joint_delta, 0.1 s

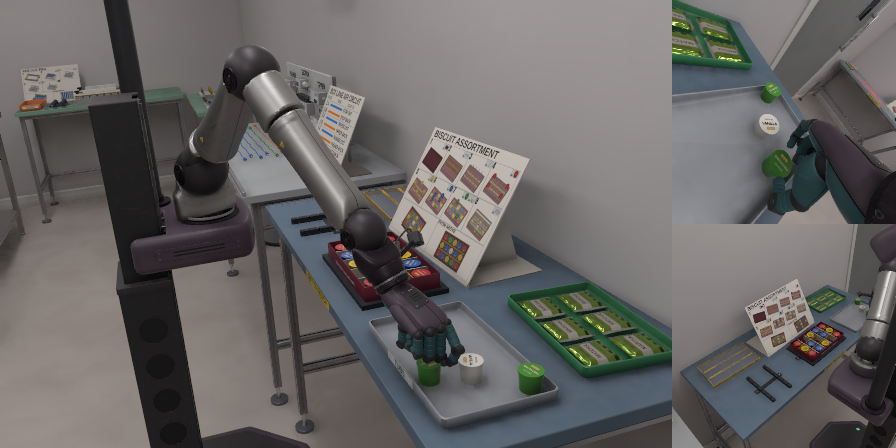R joints 70 51 5 84 -3 8 -3, 341 -567 891, 0 0 -100, 48 -88 0, 29, tips 16 16 107, 16 77 107, 6 44 74, -10 40 66, -21 40 59. Torso joints 710. Base. Camera -22 -1389 1460, 25 91 -34, 95 -29 -7

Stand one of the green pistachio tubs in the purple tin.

R499510499499500491500501t500501500i500500500m500500500l500500500
